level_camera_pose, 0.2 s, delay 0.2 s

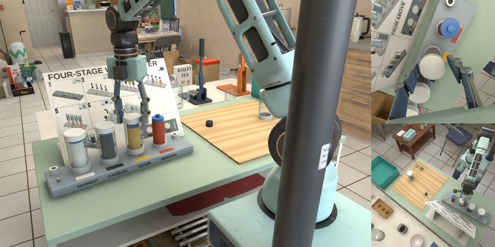R -167 334 832, 0 100 0, 95 0 -31, 68. Base. Camera 483, -1 39 92, 100 2 0
R458584458500600500595500469068 B500500500

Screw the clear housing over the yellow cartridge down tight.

R458584458499600500599501516048
